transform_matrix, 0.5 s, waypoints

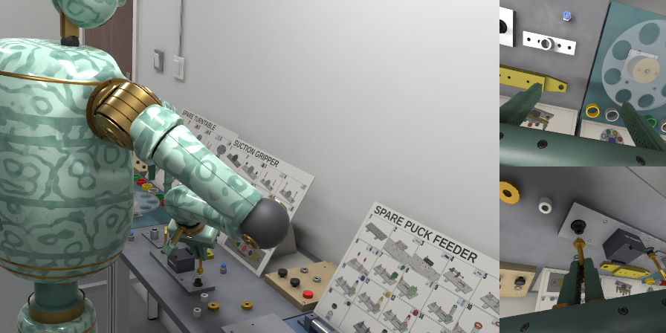R 310 -134 95, 46 27 -85, -50 87 0, 7. L 436 241 147, 0 0 -100, 18 98 0, 110. Base. Camera -519 -1181 741, 65 70 -30, 75 -66 7
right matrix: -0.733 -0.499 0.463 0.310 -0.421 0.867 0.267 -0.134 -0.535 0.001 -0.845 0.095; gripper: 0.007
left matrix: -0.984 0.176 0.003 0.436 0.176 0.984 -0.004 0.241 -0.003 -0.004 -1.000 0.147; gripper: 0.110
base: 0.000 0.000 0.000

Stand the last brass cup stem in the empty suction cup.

right matrix: -0.733 -0.500 0.461 0.306 -0.422 0.866 0.268 -0.133 -0.533 0.002 -0.846 0.091; gripper: 0.000
left matrix: -0.984 0.176 0.003 0.437 0.176 0.984 -0.004 0.241 -0.004 -0.004 -1.000 0.146
